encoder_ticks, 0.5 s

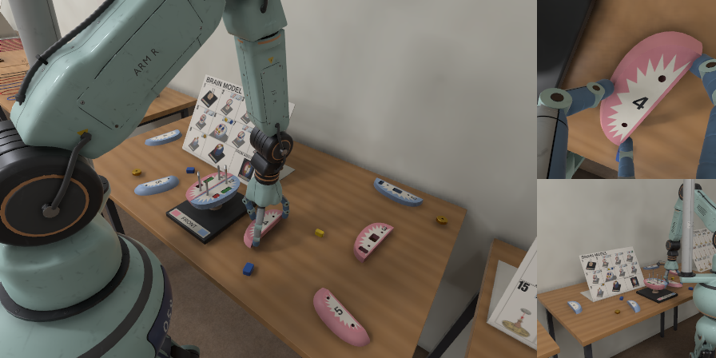R joints -36 41 122 8 15 72, 302 257 40, -6 6 -100, 71 -70 -9, 99, tips 0 -24 147, 65 37 147, -65 37 147. Torso joints 311. Base. Camera 219 -323 598, 14 80 -58, 99 -14 4
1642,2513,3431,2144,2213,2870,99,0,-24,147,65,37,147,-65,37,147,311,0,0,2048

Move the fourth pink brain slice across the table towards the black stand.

1643,2543,3423,2161,2193,2850,84,0,-6,139,59,24,149,-59,24,149,311,0,0,2048
